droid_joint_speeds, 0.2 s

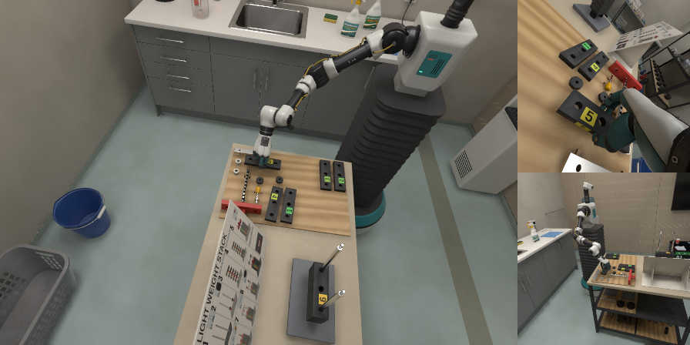R joints 7 52 70 64 -48 -29, 434 -598 59, 1 -8 -100, 99 11 0, 43, tips 15 18 124, 24 76 125, 6 76 126, -10 42 56, -22 42 51. Torso joints 410. Base. Camera 1233 -491 1048, -59 -9 -80, -24 97 7

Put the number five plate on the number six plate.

[0.05, 0.26, 0.33, -0.46, -0.35, 1.09, 0.70, 0.000, 0.000, 0.000, 0.000, 0.000, 0.000, 0.000, 0.000, 0.000, 0.000, 0.000, 0.000, 0.000, 0.000, 0.000, 0.000, 0.000, 0.000, 0.00]
